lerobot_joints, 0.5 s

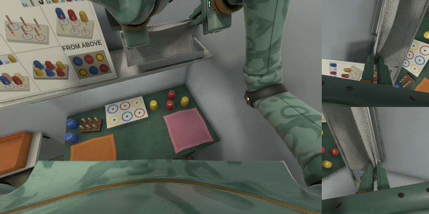R joints 61 15 -28 119 87 -141 -6, 509 -102 585, 74 27 -62, 58 21 79, 8. L joints 121 19 -97 121 116 -130 71, 442 85 585, 75 26 -61, -58 -19 -79, 8. Torso joints 523. Base. Head 0 58. Camera 90 0 747, 53 0 -85, 0 -100 0
{"right_j1.pos": 60.7, "right_j2.pos": 14.7, "right_j3.pos": -28.1, "right_j4.pos": 119.3, "right_j5.pos": 87.5, "right_j6.pos": -140.9, "right_j7.pos": -6.2, "right_grip.pos": 7, "left_j1.pos": 121.0, "left_j2.pos": 19.5, "left_j3.pos": -96.7, "left_j4.pos": 120.5, "left_j5.pos": 115.9, "left_j6.pos": -129.7, "left_j7.pos": 71.2, "left_grip.pos": 7, "t1.pos": 523.4, "forward.pos": 0.0, "left.pos": 0.0, "turn_left.pos": 0.0, "pan.pos": 0.0, "tilt.pos": 58.0}

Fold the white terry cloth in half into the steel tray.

{"right_j1.pos": 61.2, "right_j2.pos": 13.0, "right_j3.pos": -26.6, "right_j4.pos": 113.0, "right_j5.pos": 82.0, "right_j6.pos": -135.9, "right_j7.pos": -13.9, "right_grip.pos": 7, "left_j1.pos": 117.7, "left_j2.pos": 19.0, "left_j3.pos": -95.5, "left_j4.pos": 114.6, "left_j5.pos": 112.3, "left_j6.pos": -129.1, "left_j7.pos": 65.7, "left_grip.pos": 7, "t1.pos": 523.4, "forward.pos": -0.1, "left.pos": -0.1, "turn_left.pos": 0.0, "pan.pos": 0.0, "tilt.pos": 58.0}
